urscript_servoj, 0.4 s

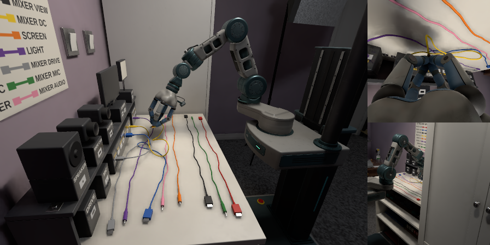R joints 66 -64 18 115 -17 17 -68, 598 -77 86, 48 26 -84, 16 91 38, 0, tips 0 -11 158, 12 0 159, 0 8 157, -9 0 157. Torso joints 543. Base. Camera 553 721 430, -10 -91 -40, -99 10 1
servoj([1.1583, -1.1181, 0.3123, 2.0144, -0.2951, 0.2903, -1.1837])
rq_move(255)
set_thumb([0.000, -0.011, 0.158])
set_index([0.012, 0.000, 0.159])
set_middle([0.000, 0.008, 0.157])
set_ring([-0.009, 0.000, 0.157])
set_torso([0.543])
set_base([0.000, 0.000, 0.0000])

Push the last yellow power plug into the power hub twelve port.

servoj([1.2185, -1.0048, 0.3133, 2.0032, -0.2501, 0.3000, -1.1225])
set_thumb([0.000, 0.009, 0.146])
set_index([-0.016, 0.000, 0.140])
set_middle([0.000, -0.016, 0.141])
set_ring([0.016, 0.000, 0.140])
set_base([0.000, 0.000, 0.0002])
